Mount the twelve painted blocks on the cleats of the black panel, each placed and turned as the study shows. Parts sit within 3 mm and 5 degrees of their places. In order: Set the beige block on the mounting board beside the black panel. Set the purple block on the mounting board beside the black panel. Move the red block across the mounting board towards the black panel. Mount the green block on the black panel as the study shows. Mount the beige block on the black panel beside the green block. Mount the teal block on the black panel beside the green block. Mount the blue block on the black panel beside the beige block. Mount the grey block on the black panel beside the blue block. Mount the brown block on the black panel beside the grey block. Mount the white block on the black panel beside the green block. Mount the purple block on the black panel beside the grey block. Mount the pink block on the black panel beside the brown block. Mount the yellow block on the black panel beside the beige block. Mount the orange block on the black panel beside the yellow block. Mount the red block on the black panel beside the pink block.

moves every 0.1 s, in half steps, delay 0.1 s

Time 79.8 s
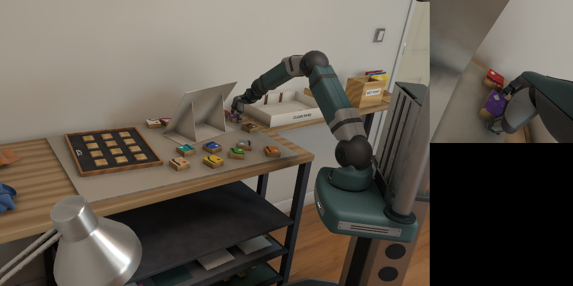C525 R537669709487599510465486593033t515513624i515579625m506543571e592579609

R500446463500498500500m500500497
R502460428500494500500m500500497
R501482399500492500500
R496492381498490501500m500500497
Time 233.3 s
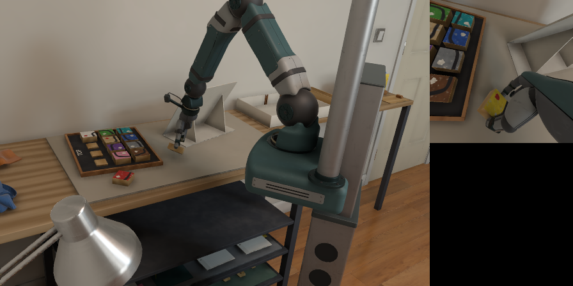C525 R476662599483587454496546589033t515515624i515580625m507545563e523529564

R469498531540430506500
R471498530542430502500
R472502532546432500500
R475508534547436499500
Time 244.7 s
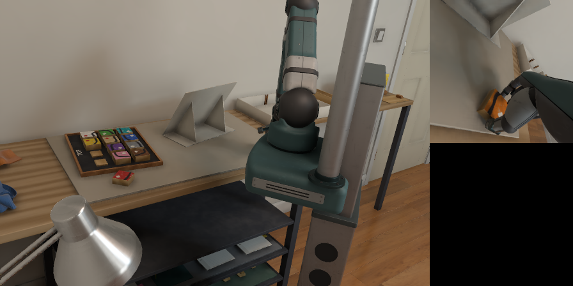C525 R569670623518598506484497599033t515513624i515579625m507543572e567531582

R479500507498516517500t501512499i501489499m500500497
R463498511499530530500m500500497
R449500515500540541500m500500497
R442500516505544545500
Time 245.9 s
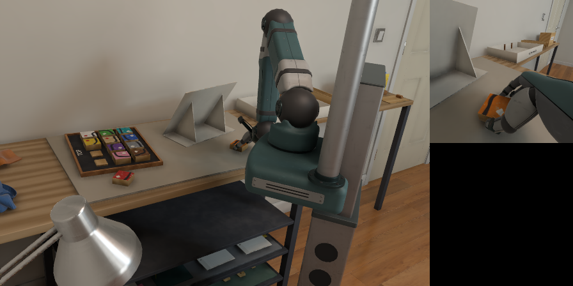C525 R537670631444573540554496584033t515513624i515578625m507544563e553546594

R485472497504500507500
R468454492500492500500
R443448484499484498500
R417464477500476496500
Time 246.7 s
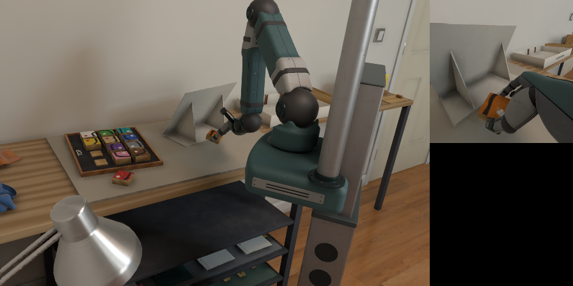C525 R513659624435570528535495593033t515513624i515578625m507545563e539538584

R386500467500468496500
R386498467500468496500
R386498467500470496500
R385498465498472496500
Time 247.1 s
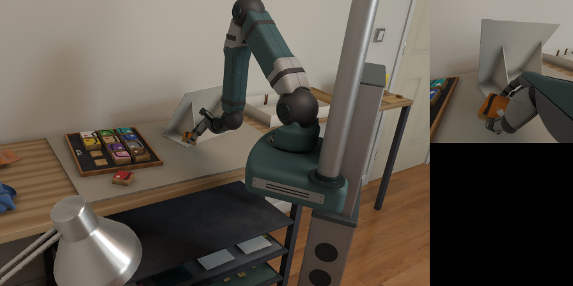C525 R486659616433573510510495599033t515513624i515578625m507545563e527537577

R385498465498472496500
R386498467500474496500
R386500467500474496500
R385500465501476497500
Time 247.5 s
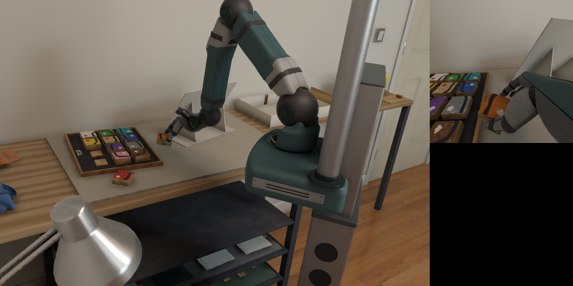C525 R465659610434575498492496600033t515513624i515578625m507545563e517537570

R385498465501476497500
R386498467502478495500
R386498467502478495500
R388500466501480497500
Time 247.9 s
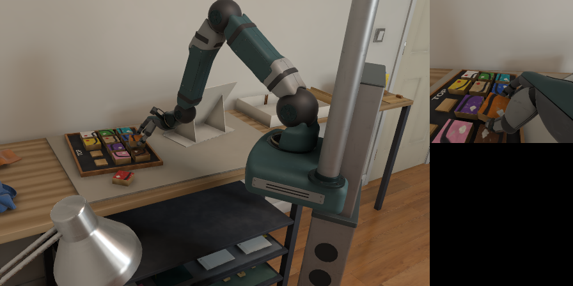C525 R441659602438577487475495597033t515513624i515578625m507545563e509540563

R389500465501482497500
R393500468501482497500t502511499
R402498472503484496500
R427498479501488497500
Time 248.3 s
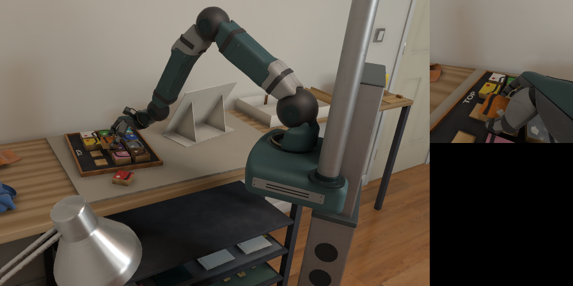C525 R417659595443579479461496592033t515513624i515578625m507545563e500545558

R454500487
R478498494500498500500
hold
R500500500
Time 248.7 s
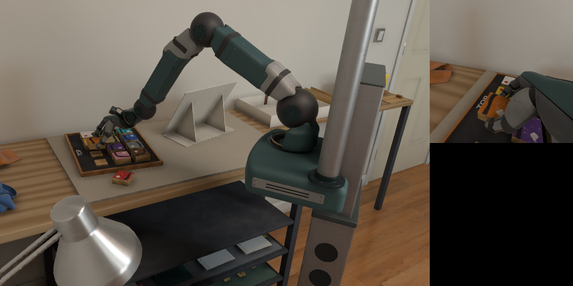C525 R406659591445580476456496590033t516513624i515578625m507545563e497549556

hold
hold
hold
R503516501
R503534501503500501500
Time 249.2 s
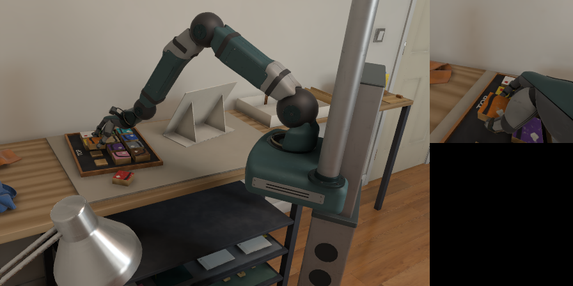C525 R406659591445580476456496590033t516513624i515578625m507545563e497549556

R501532502
R501522502
R500514500500500500500
R500512500
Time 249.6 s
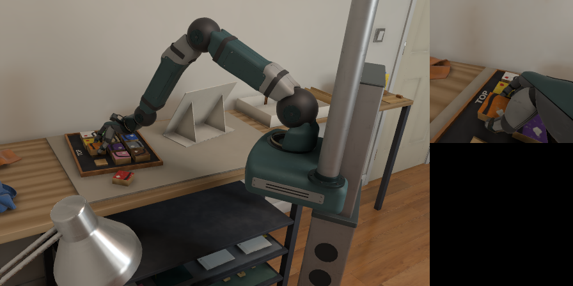C525 R406665591445580477455495589033t516513624i515578625m507545563e495553557

R498508501
R498506501
R499504498
R499504498t500509499i501492499
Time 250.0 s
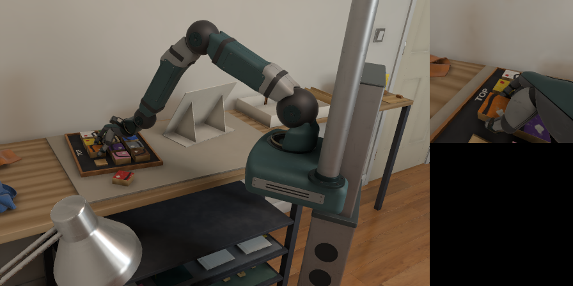C525 R406667591445580477455495589033t516513624i515578625m507545563e494555557

R501502497t500503500i500497500
Rt500499500i500501500
R501500497t500497500i500503500
Rt500496500i500503500
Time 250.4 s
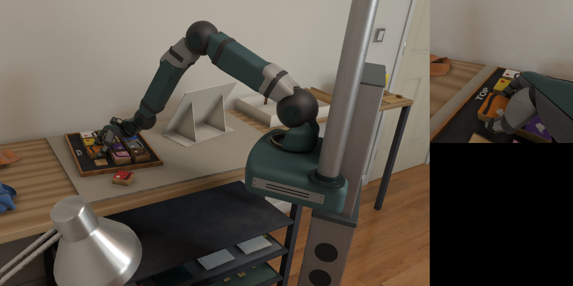C525 R406668591445580477455495589035t516512624i515580626m507545563e494555557

R502500499t500497500
Rt500499500
R500498500i500501500m500499503
R500484500t500501500m500500506
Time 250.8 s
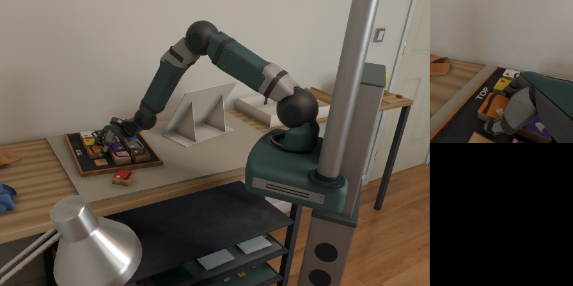C525 R406668591445580477455495589039t516509624i515582626m507544563e494555557

R503468496502498499500t500497500i500505500m500500506
R514466481510490497500m500500506
R528474459519480494500t499497500m499499505
R546484434528468485500
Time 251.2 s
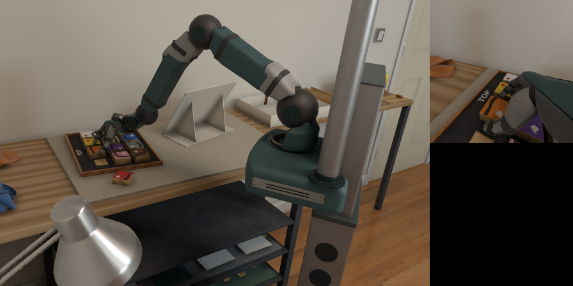C525 R408662588447582478451491587043t516507624i515587626m507544571e496551556

R560492410535456472500m500500502
R568496396537446464500
R569498393535442460500
R565500395530440456500
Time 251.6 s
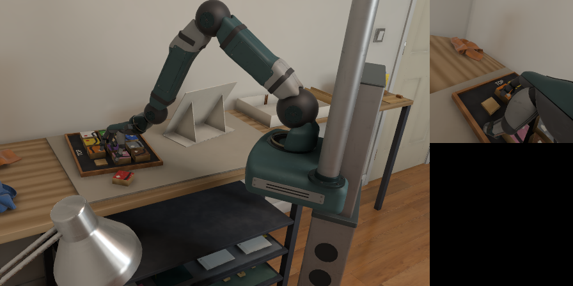C525 R423661570472595487422485561044t515506624i515587626m506543574e500540548

R561500400525440454500
R546500422517452461500
R528500448509466470500
R512500473504482482500
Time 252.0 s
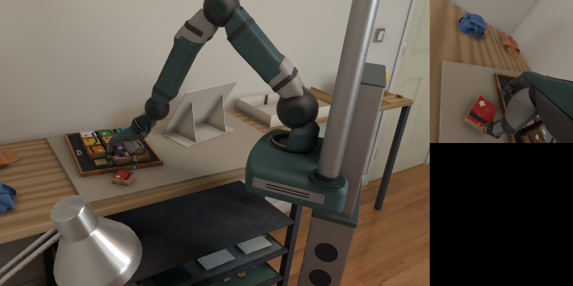C525 R436661553503600499403503526044t515506624i515587626m506543574e505531539

hold
hold
hold
hold
hold
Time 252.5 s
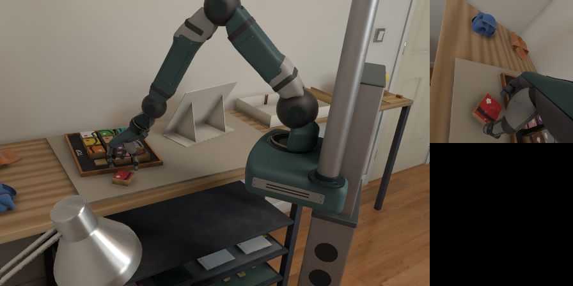C525 R437661551509600501402508521044t515506624i515587626m506543574e505530537

R500516500
R498532501
R497536499
R500532500t500504500i500496500
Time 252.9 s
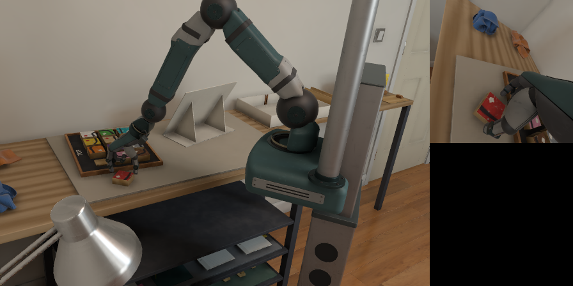C525 R437664550509600500403509521044t515506624i515587626m506543574e503533538

R500524500
R500516500t500504500i500496500
R500508500t500504500i500496500
Ri500495500
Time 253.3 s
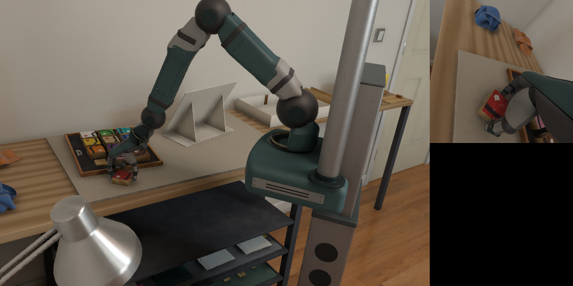C525 R437670550509600500403509521038t515510624i515583626m506543574e500536538

Rt500503500i500495500
Rt500503500i500495500
Ri500497500
Rt501507499i501494499m500500498
R500500500498502501500t501510499i501491499m500500497
R501500502494510501500m500500497
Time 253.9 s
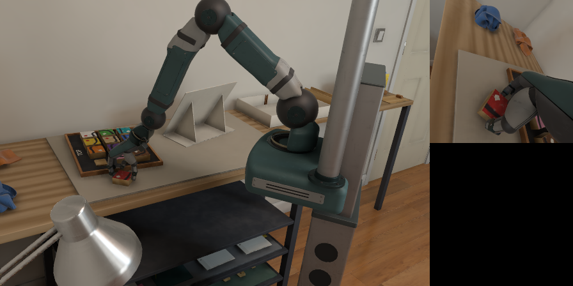C525 R437670550509600500403508521033t515513624i515579625m506544573e500537538

R502500504488522502500t501511499i501488499m500500497
R503500505479540507500m500500497
R503502505471554514500m500500497
R506502506467560518500
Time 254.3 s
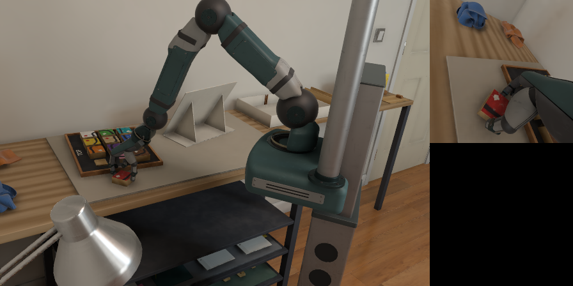C525 R437670551505599490407509536033t515513624i516578626m506544569e500537539

R508502507466560521500m500500497
R510504506465558528500
R509506504465556535500m500500497
R510508501464552543500
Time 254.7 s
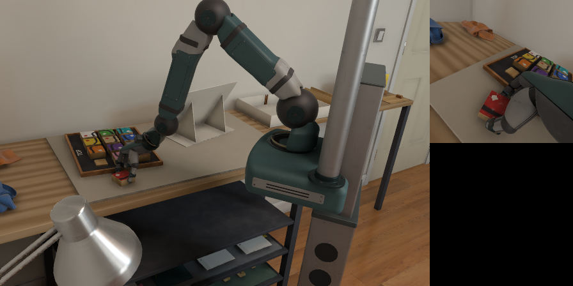C525 R437670551474590466434509574033t515513624i516578626m506544565e500538541

R510508501467546548500
R510508501475534541500m500501499
R507506501482522530500t500509499i500492499
R504504500491510516500t500503500i500497500
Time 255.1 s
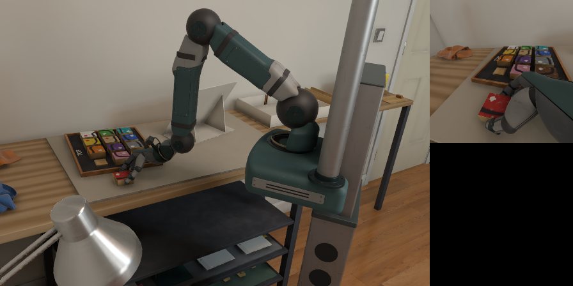C525 R438671551441571462454510588033t515513624i516578626m506544564e494545544

Rt500499500i500501500m500499501
Rt500497500i500503500
Rt500495500i500505500
Rt501492500i500508500m500500502
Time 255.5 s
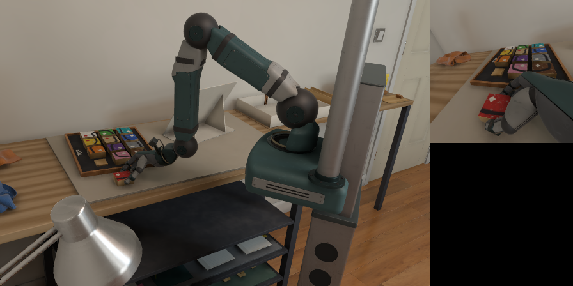C525 R438671551434565462458510590037t515511624i516581626m506544564e492548544

Rt501496500i500506500m500500506
Rt500499500m500500506
Rm500500506
Rm500500505
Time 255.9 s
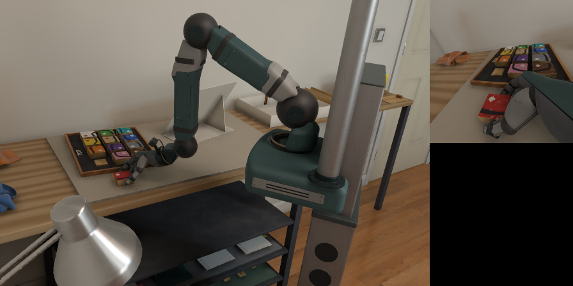C525 R438671551434565462457510590045t515506624i516587626m506543570e492548544

hold
hold
R500482500
R500462500
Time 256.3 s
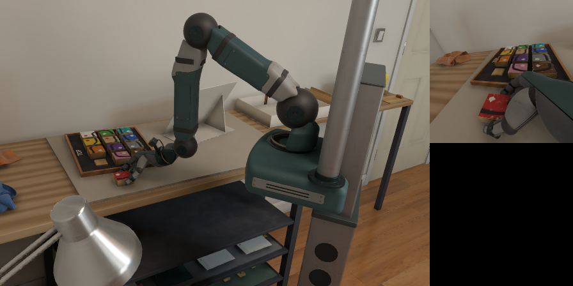C525 R438671551434565462457510590044t515506624i516588626m506543574e492548544

R500440500
R500428500506496499500
R499442498519486494500
R496466497534474488500
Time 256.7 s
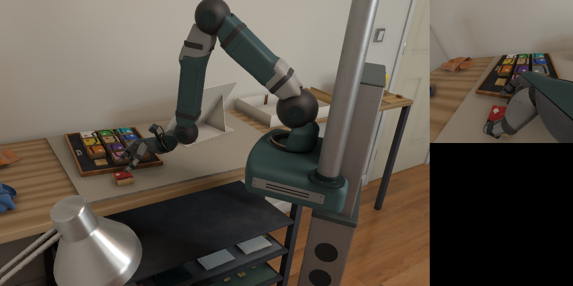C525 R438658551436567462455507589044t515506624i516588626m506543574e500538542

R494484497548462483500
R494492494557454480500
R494494494561450478500
R493496492561448478500
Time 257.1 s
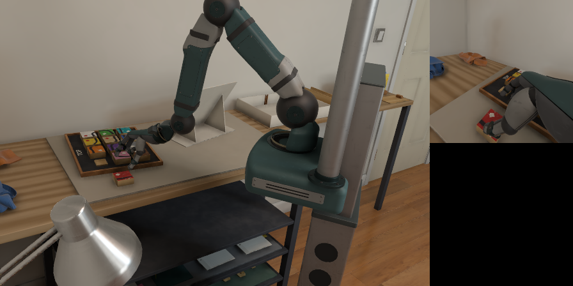C525 R438655551456586475431484570044t515506624i516588626m506543574e505531540

R495498491561446478500
R497500490562446480500
R497498490560446481500
R497498490560444481500
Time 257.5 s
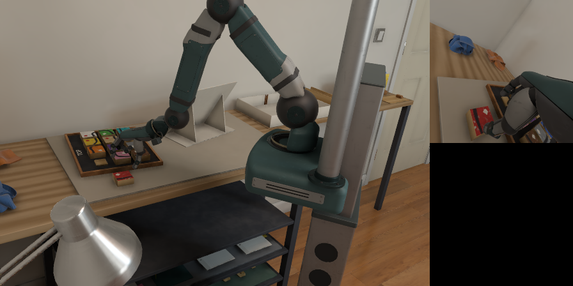C525 R438655550474597504407474527044t515506624i516588626m506543574e507529537

R497502490561444482500
R500508491559444483500
R500528491553448484500
R501544493546456488500
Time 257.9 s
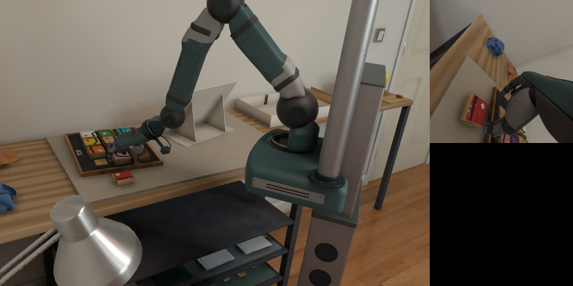C525 R437656550478590537404486477044t515506624i516588626m506543574e507528535

R500546496530470492500
R501538497514486497500
R502522499504494500500
R500506500502498499500
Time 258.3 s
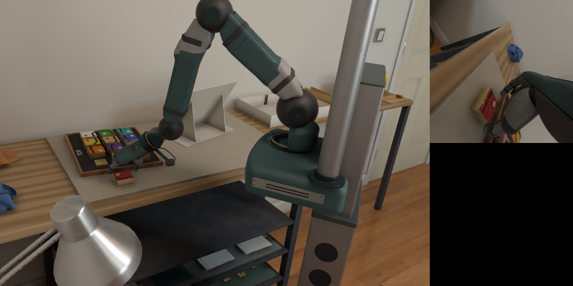C525 R437664550474583549409497458044t515506624i516588626m506543574e501535534

hold
hold
R501502497507494505500
R502504495514488508500
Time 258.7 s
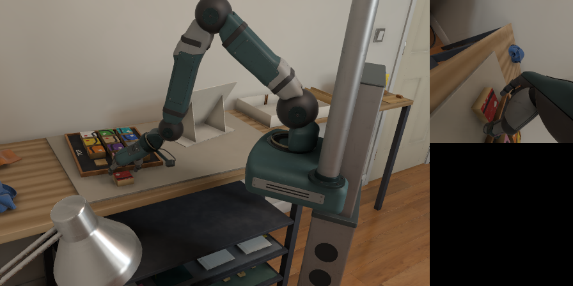C525 R437665550474582550410497457044t515506624i516588626m506543574e500535535

R500512496512490505500
R499520498t500505500i499497500
R500522500501500502500
R500518500i500497500
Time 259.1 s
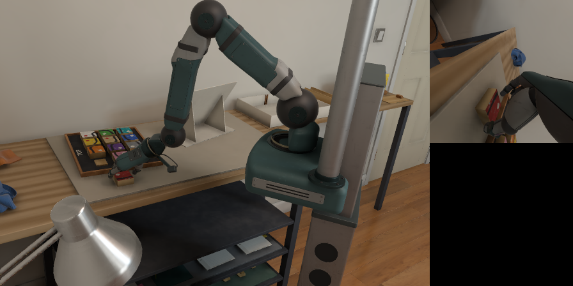C525 R437667549468578554413498451043t515507624i515587626m506543574e497538534

R500510500t500504500i500497500
Rt500504500i500497500
Ri500496500
Rt500503500i500496500
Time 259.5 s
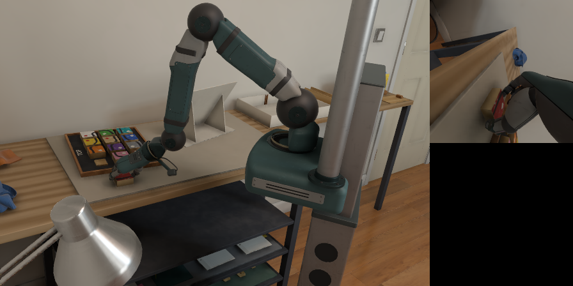C525 R437670549468578554413497451035t515513624i515582626m506543574e495541535

Rt500499500i500501500
Rt501503500i501498500
R500500500499502498500t501507499i501493499m500500497
R499498503490508494500t501510499i501490499
R497496504479516491500m500500497
R496496505465530487500t500511499i500489499m500500497
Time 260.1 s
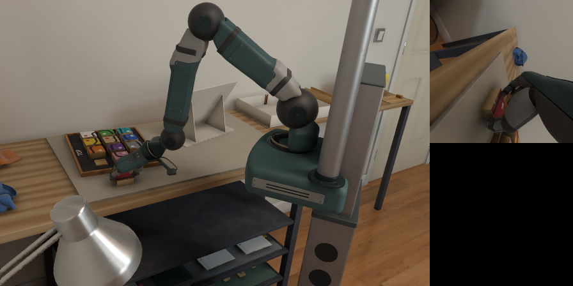C525 R437670549470580552411497454032t515515624i515580625m506543572e496540535

R494496506453544485500m500500497
R492496507449552487500t501511499i501489499m500500497
R497498506450556493500m500500497
R499498507453558498500
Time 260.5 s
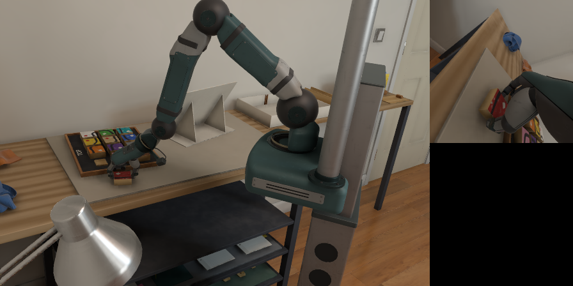C525 R437670549489593534403496478032t514515624i515580625m507543569e499537536

R500498509455558505500m500500497
R500500509457558510500
R502502508458558514500
R506502506458558519500m500501498
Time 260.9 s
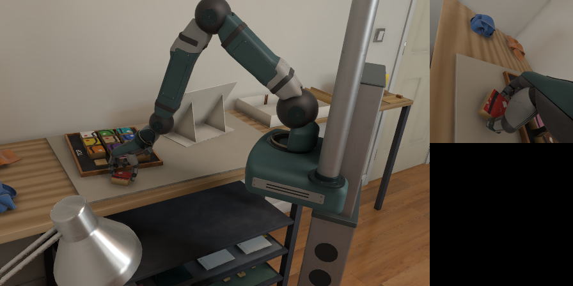C525 R437670550495600498404496528032t515515624i515580625m507543565e500537539

R507502505459556525500
R508504507460554531500
R510506506460552538500
R509508504459548546500
